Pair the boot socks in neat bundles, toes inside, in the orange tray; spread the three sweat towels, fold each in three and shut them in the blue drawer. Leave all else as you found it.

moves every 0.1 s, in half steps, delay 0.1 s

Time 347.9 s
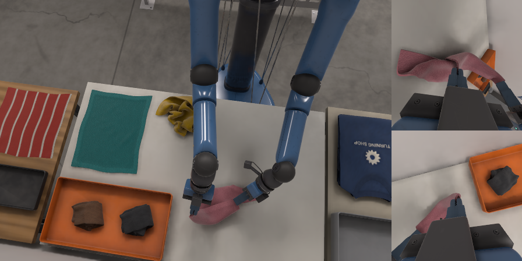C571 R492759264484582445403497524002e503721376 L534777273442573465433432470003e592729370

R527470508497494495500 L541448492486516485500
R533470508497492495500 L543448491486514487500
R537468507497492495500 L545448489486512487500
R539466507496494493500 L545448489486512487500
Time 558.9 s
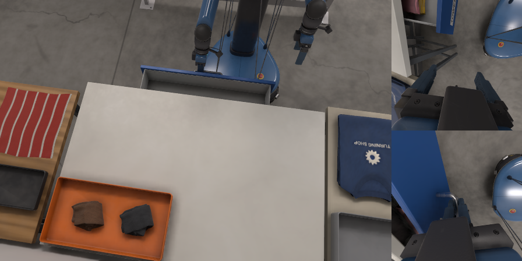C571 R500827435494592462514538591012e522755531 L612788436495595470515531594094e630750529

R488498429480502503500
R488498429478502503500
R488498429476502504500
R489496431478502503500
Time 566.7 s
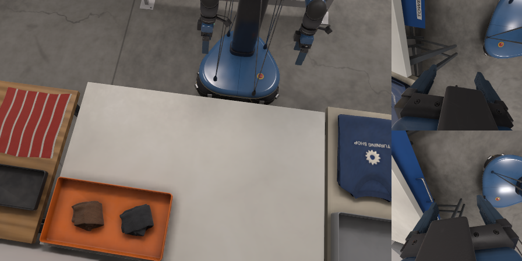C571 R508788452495595470515531594093e522750547 L612788435495595470515530594094e630750529

hold
hold
hold
hold
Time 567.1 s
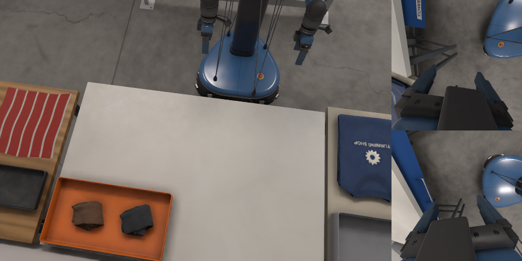C571 R508788452495595470515531594093e522750547 L612788435495595470515530594094e630750529

hold
hold
hold
hold
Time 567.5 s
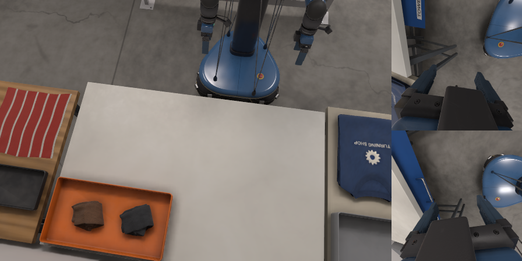C571 R508788452495595470515531594093e522750547 L612788435495595470515530594094e630750529

done
